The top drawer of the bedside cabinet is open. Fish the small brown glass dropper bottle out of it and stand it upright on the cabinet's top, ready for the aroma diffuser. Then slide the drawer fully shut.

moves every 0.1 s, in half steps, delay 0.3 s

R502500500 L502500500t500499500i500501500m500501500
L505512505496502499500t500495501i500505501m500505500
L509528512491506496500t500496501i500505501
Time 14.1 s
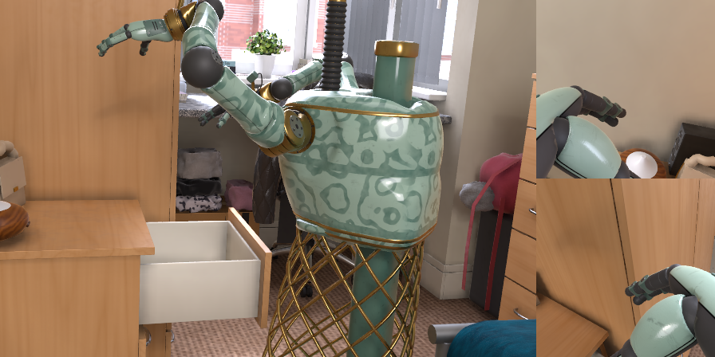C512 R468557672433561458448502585081t513490603i518589604m503590605e552517703 L427512596441559555570505571081t513510603i518411604m503411605e474515541

L516552523484510493500t500496501i500503501m500501500
L520574532475514491500i500501500m500502500
L523586538471516490500t500499500
L528592539471518488500
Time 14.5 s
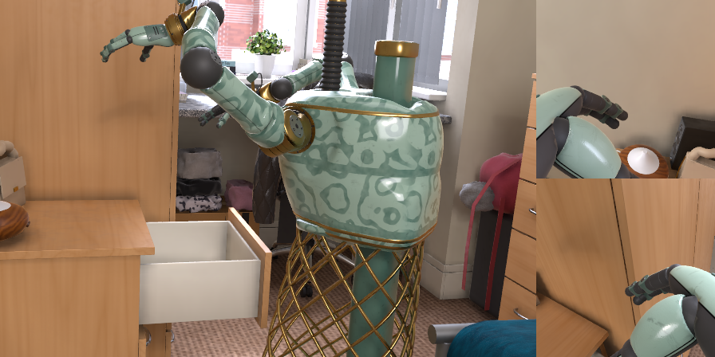C512 R468557672433561458448502585081t513490603i518589604m503590605e552517703 L428516598443563554572507569079t513506604i518416605m503415605e473515541

L530594538471520488500
L529594536471520488500
L529594534471518488500
L530596532471518488500e470506554
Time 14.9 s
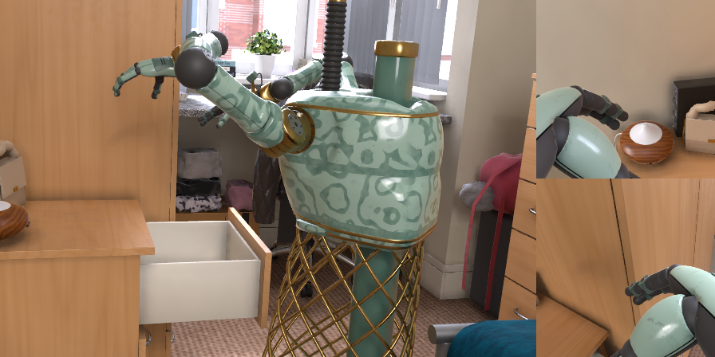C512 R468557672433561458448502585081t513490603i518589604m503590605e552517703 L434536606455577545581515557076t513505604i518416605m503416605e470515544

L532596531471520488500
L534596529471520488500
L533594527471520488500
L533594525471520488500
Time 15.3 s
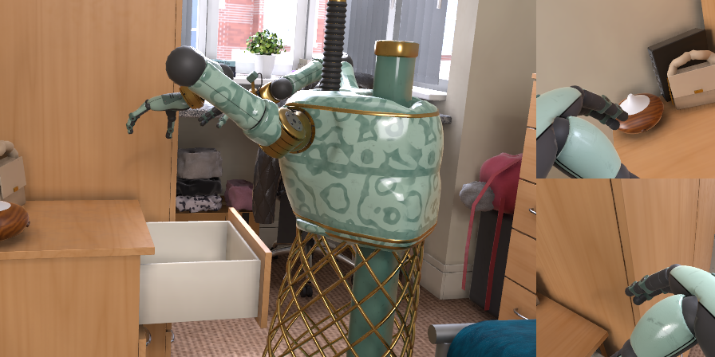C512 R468557672433561458448502585081t513490603i518589604m503590605e552517703 L440558613467589531589520540076t513505604i518416605m503416605e465515554

L535596525471520488500
L534598523471520490500e482546580
L534598521471520490500e485556577
L534598521471522490500
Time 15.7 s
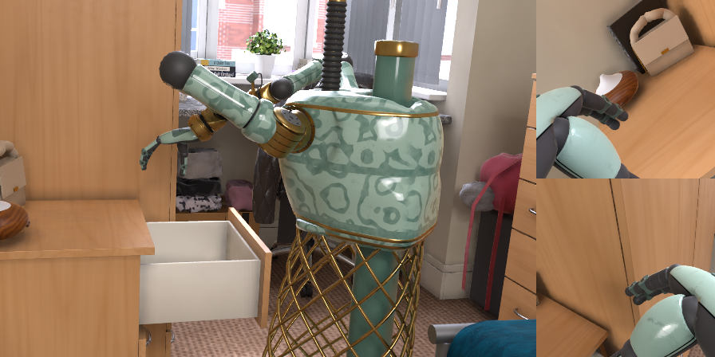C512 R468557672433561458448502585081t513490603i518589604m503590605e552517703 L448580618477596513596519522076t513505604i518416605m503416605e460518570

L531600517473522492500
L526600514473522492500
L519596512471522492500
L508592508471520492500
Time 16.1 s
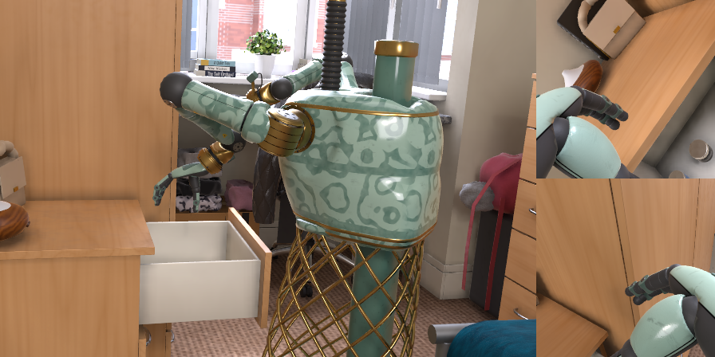C512 R468557672433561458448502585081t513490603i518589604m503590605e552517703 L455602623484599494599516502076t513505604i518416605m503416605e457529588

L492582502472520494500
L478570495472520496500
L470552493474518496500
L469532491479514497500
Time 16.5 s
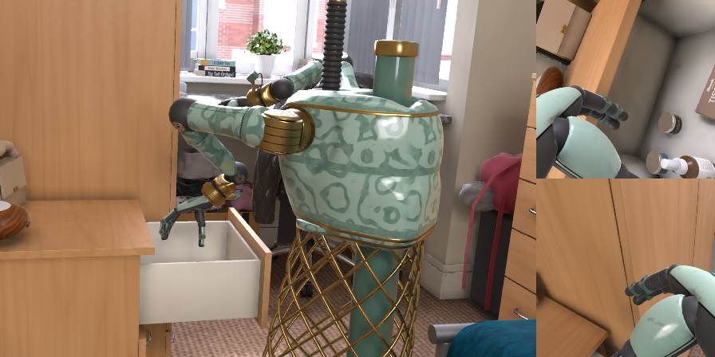C512 R468557672433561458448502585081t513490603i518589604m503590605e552517703 L458623625487596474598509483076t513505604i518416605m503416605e461543601

L478516493483512498500
L487506497487510499500
L495502497494504499500
hold
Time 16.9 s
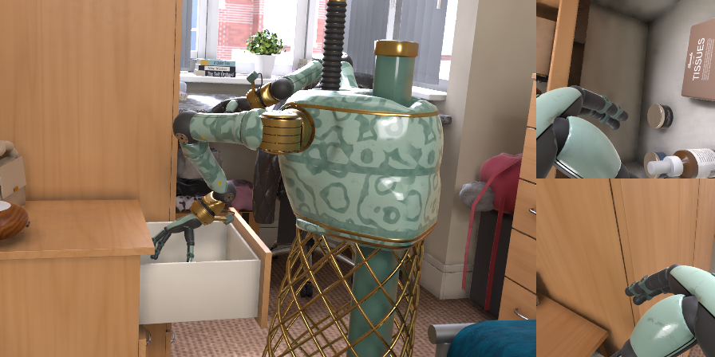C512 R468557672433561458448502585081t513490603i518589604m503590605e552517703 L452633623485589458595502470076t513505604i518416605m503416605e462551604

L500500498500500500500
hold
Lt500499500i500501500m500501500
L503510495t500494500i500506500m500505500
L506526490
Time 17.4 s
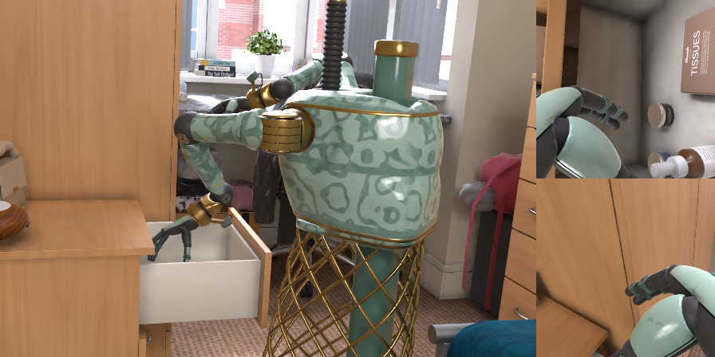C512 R468557672433560458448502585081t513490603i518589604m503590605e552517703 L450634623484587454594500467076t513505604i518416605m503416605e463551604

L507540486t500495500i500505500m500505500e503538495
L507548484t500495500i500505500m500505500
L507548484t500495500i500505500m500505500
L507544486t500495500i500505500m500505500
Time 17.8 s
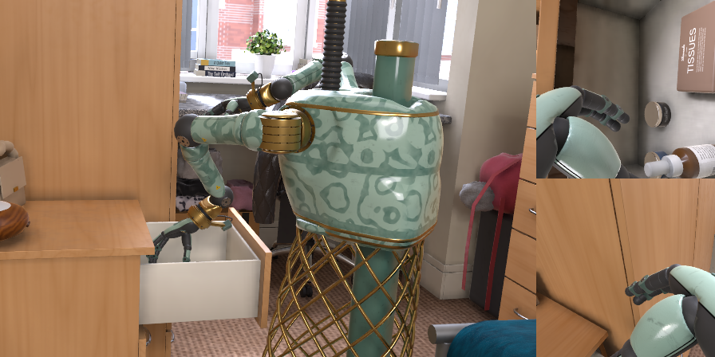C512 R468557672433561458448502585081t513490603i518589604m503590605e552517703 L451636622484587454594500467067t513500605i518421605m504420605e463553605

L504536489t500495500i500505500m500505500
L502526491t500495500i500505500m500505500
L501516496t500495500i500505500m500505500
Lt500496500i500505500m500505500
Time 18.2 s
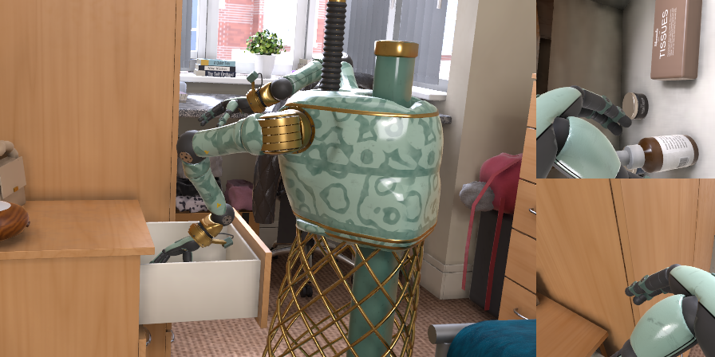C512 R468557672433561458448502585081t513490603i518589604m503590605e552517702 L452647619484587454594500467056t513495604i518427605m504426605e465562604

Lt500496500i500505500m500505500
Lt500496500i500505500m500505500
Lt500496500i500505500m500505500
Lt500496500i500505500m500505500
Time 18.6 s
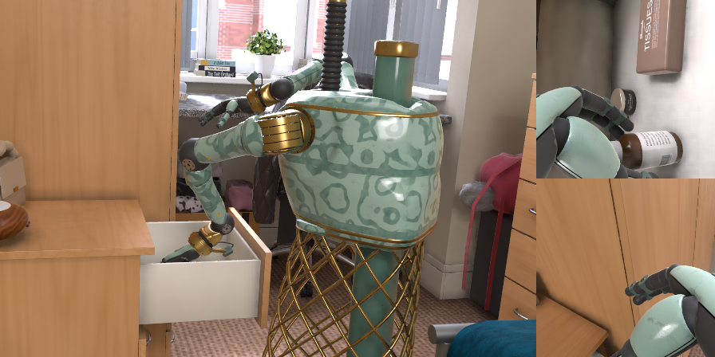C512 R468557672433561458448502585081t513490603i518589604m503590605e552517702 L452651618484587454594500467045t513490604i518433605m504432605e466565604

Lt500496500i500505500m500505500
Lt500496500i500505500m500505500
Lt500496500i500505500m500505500
Lt500496500i500505500m500505500
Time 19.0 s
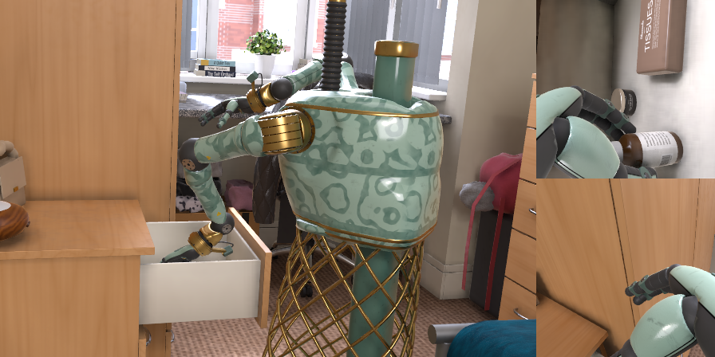C512 R468557672433561458448502585081t513490603i518589604m503590605e552517702 L452651619484588454594500467034t513485605i518439605m504438605e466565604

Lt500501500i501500500m500505500
Li500499500m500505500
Lm500505500
Lm500505500
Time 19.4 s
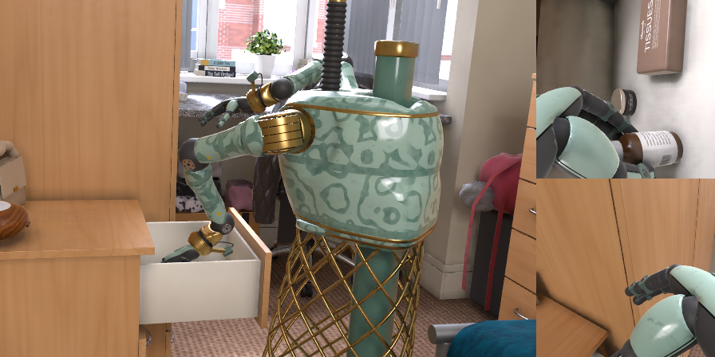C512 R468557672433561458448502585081t513490603i518589604m503590605e552517702 L452651619484588454594500467026t513483605i518444606m504444605e466565604

Lt500495499i500503499m500501499
Lt500490499i500506499m500501499
Lt500491499m500500499
Lm500502499
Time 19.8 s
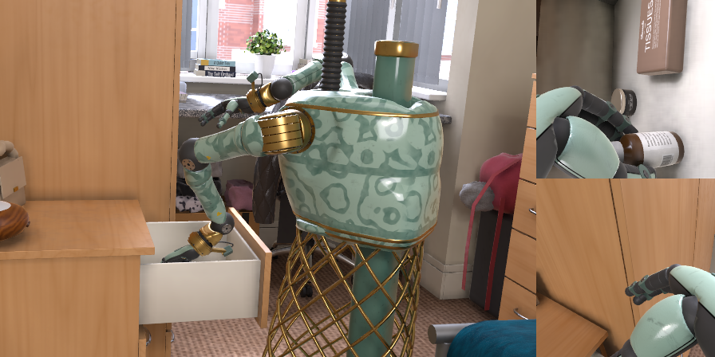C512 R468557672433561458448502585081t513490603i518589604m503590605e552517702 L452651619484588454594500467026t513484605i518443606m504449606e466565604

Lt501492498i500506498
L501500496t501491498i500507498m500503499
hold
hold
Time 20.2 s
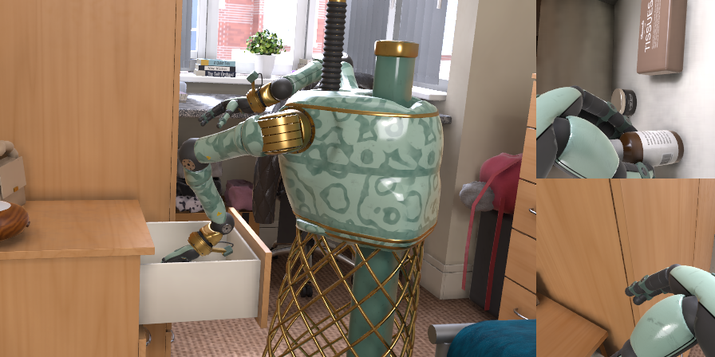C512 R468557672433560458448502585081t513490603i518589604m503590605e552517702 L452651619484587454594500467023t513482605i518444606m504448605e466565604

L501498498
L502488500
L502474500
L506454499
